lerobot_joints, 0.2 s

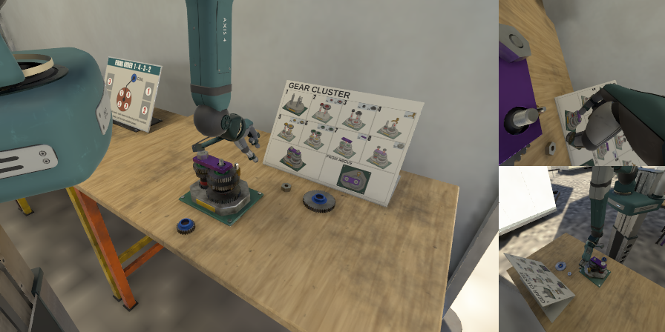R joints -33 68 118 -63 -30, 481 273 142, 48 -4 -88, 52 82 24, 25, tips 15 19 124, 15 75 125, 6 44 74. Torso joints 903. Base. Camera 174 -351 529, 35 77 -53, 90 -43 -2
{"j1.pos": -33.3, "j2.pos": 67.8, "j3.pos": 118.4, "j4.pos": -62.6, "j5.pos": -29.6, "grip.pos": 27, "thumb_x.pos": 15.1, "thumb_y.pos": 18.7, "thumb_z.pos": 123.9, "index_x.pos": 15.5, "index_y.pos": 74.8, "index_z.pos": 125.1, "middle_x.pos": 6.4, "middle_y.pos": 43.5, "middle_z.pos": 74.3, "t1.pos": 902.5, "forward.pos": 0.0, "left.pos": 0.0, "turn_left.pos": 0.0}

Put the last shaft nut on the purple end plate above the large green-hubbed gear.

{"j1.pos": -32.3, "j2.pos": 71.0, "j3.pos": 114.7, "j4.pos": -62.3, "j5.pos": -38.8, "grip.pos": 27, "thumb_x.pos": 15.3, "thumb_y.pos": 18.5, "thumb_z.pos": 123.9, "index_x.pos": 15.5, "index_y.pos": 74.9, "index_z.pos": 125.1, "middle_x.pos": 5.9, "middle_y.pos": 43.5, "middle_z.pos": 74.1, "t1.pos": 902.5, "forward.pos": -0.1, "left.pos": 0.0, "turn_left.pos": 0.0}
